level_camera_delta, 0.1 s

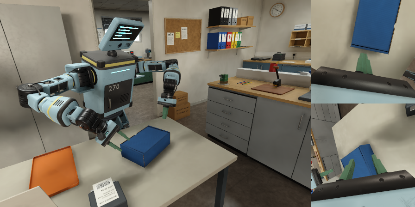R -178 449 663, 63 76 16, -61 62 -50, 51. L 34 442 931, -20 94 -28, -80 1 60, 0. Base. Camera 607, -2 35 94, 100 5 0

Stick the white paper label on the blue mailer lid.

R455522459520536489494 L500502500500500500500 B500500500
